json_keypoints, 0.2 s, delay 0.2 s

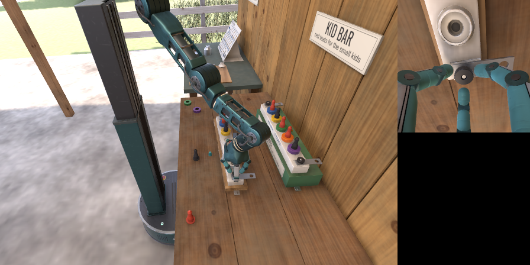R 331 -382 78, 3 -3 -100, 73 -68 4, 37, tips 0 -26 152, 23 13 152, -23 13 152. Base. Camera 155 -908 747, 5 77 -64, 99 -11 -5
{"arm": {"points": [327.4, -378.5, 197.8, 310.0, -363.0, 76.7, 351.5, -401.4, 79.0], "thumb": [0.0, -26.4, 152.3], "index": [22.9, 13.2, 152.3], "middle": [-23.3, 13.5, 151.9]}, "base": [0.0, 0.0, 0.000]}

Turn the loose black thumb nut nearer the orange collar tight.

{"arm": {"points": [331.5, -382.5, 197.1, 303.4, -386.9, 77.1, 359.9, -377.1, 77.2], "thumb": [0.0, -26.9, 151.7], "index": [23.1, 13.4, 152.4], "middle": [-23.1, 13.5, 151.7]}}
